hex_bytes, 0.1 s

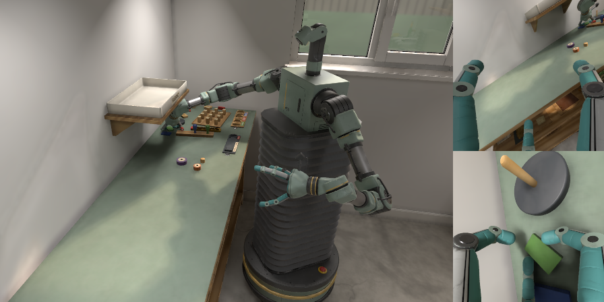R -338 859 1867, -33 72 61, 33 69 -64, 44, tips 0 -30 133, 26 14 132, -26 15 132. L 144 635 950, -89 18 43, 43 -4 90, 142, tips 0 82 147, 71 -41 147, -71 -41 147. Base. Camera 875, 1 48 88, 100 -2 0

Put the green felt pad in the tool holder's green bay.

80381080A800800800C388008008007EA7F28008167F7800800800800800800800000800800800800800800800800800800800800
